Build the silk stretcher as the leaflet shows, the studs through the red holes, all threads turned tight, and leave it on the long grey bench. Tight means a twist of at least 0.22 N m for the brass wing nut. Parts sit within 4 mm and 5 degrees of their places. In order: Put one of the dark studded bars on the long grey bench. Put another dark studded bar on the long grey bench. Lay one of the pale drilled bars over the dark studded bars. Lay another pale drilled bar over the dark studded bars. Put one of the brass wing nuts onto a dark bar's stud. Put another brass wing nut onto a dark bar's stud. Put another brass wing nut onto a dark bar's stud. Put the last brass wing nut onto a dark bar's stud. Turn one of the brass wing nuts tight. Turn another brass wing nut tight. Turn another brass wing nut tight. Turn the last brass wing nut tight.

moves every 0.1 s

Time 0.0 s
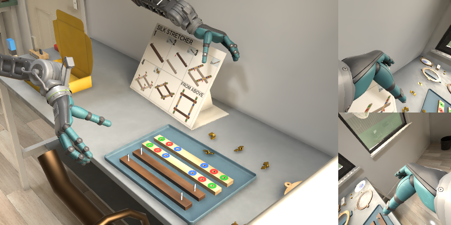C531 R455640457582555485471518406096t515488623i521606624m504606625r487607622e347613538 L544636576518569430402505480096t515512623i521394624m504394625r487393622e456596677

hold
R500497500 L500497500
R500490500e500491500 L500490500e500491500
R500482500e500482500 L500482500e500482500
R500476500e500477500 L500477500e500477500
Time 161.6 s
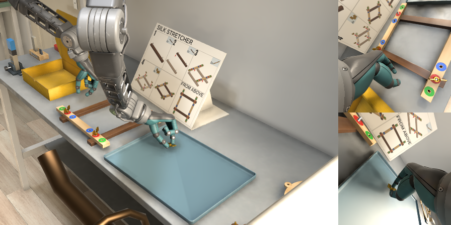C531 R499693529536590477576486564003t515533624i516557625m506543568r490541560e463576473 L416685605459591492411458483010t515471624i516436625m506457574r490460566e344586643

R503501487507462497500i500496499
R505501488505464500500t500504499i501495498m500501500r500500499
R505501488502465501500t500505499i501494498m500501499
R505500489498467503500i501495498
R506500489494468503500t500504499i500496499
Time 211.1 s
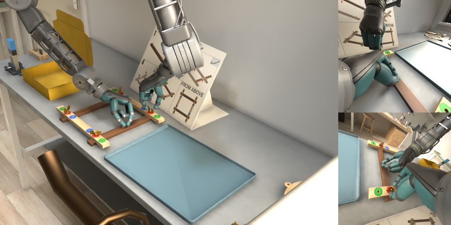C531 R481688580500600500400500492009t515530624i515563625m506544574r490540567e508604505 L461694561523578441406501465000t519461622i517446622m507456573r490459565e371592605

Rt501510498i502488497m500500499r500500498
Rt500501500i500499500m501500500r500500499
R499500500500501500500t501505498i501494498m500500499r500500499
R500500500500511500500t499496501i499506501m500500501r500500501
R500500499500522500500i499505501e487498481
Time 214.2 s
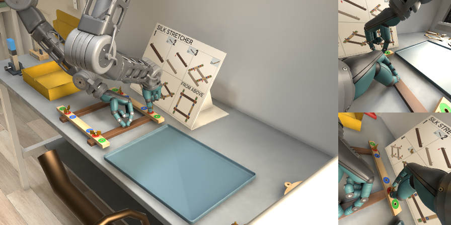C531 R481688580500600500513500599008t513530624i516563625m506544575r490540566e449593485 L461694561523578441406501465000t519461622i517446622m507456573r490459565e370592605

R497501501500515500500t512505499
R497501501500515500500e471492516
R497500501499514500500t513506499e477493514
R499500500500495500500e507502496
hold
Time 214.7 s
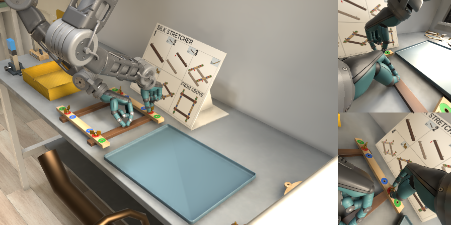C531 R481688580500600500529500596008t514531625i515563625m506544575r490540566e441591489 L460694561523578441406501465000t519461622i517446622m507456573r490459565e371592605

Rt513506498
Ri499496499
hold
R498500501500496500500t511503499i499500500
R498500501500485500500
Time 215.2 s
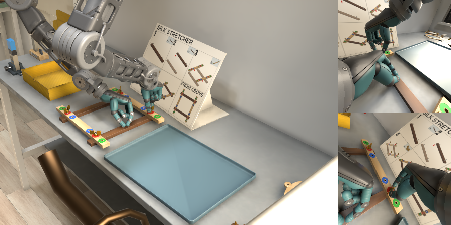C531 R481688580500600501523499597008t516531624i515563625m506544575r490540566e444592487 L461694561523578441406501465000t519461622i517446622m507456573r490459565e371592605

R498500501500478500500t510502499i499501500 L495507500t496508502m500500501
R498500501500478501500 L495500500t496509502i498490503
R497498500500484501500t506494499i499509499 L495493500t496511502i498488503r500501501
R498493500500492501500t503492499i499511499 L498488501t497508501m500500501
R499489500t500491500 L500483504t499501500i500499500r500500501
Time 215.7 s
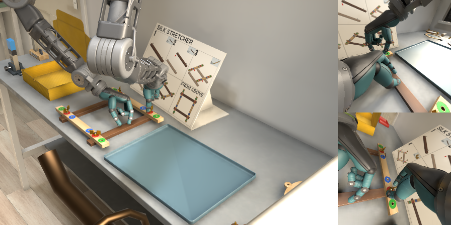C531 R480686580500600501491499600016t525526623i515570625m506544575r490540566e465595480 L459692561522579442406500465011t516471624i515435625m507456574r490460566e368591606

R501488500t493495501i500503501 L500478511
R501490500t492498501 L501473521i500502500
Rt493500500 L501469528
L501472529
Ri500499500 L501479522
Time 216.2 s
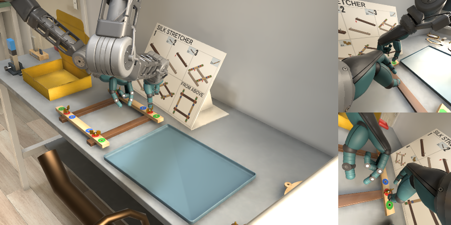C531 R481682580499600501491499600022t516521624i515573626m506544574r490540566e464594478 L460679571521579442406500465009t515470624i516437625m507457574r490460566e359587621

L501488512
L501495504
L500499501
hold
hold
hold
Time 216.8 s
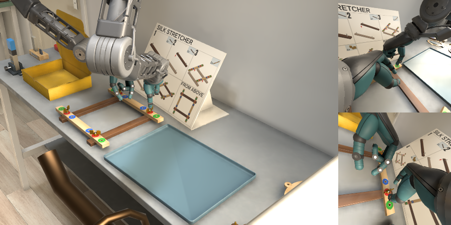C531 R481682580499600501491499600022t515522624i515573626m506544574r490540566e464594478 L460674576522579442406500465009t515470624i516437625m507457574r490460566e357587625

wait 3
R501500500
R502500498 B500503500
R505500495 B499506500
R506500494 B498509500
R507501491 B498512500
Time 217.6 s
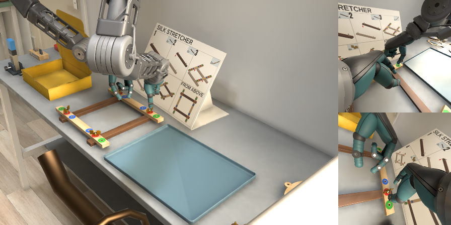C531 R481682579499600501491499600022t515522624i515573626m506544574r490540566e465593479 L458674577521579442406500465009t515470624i516437625m507457574r490460566e356587627

R509501490 B498513500
R509500491 B497514500
R509500490 B497513500
R508500491e504496495 B498512500
R507500492e502497496 B499510500
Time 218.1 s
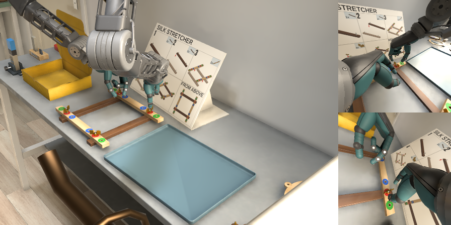C531 R481682580500600501491499600022t515522624i515573626m506544574r490540566e464591480 L454674583522579442406500465009t515470624i516437625m507457574r490460566e351587632

R504500494e503498496 B499507500
Re503499498 B499504500
hold
R501500500
hold
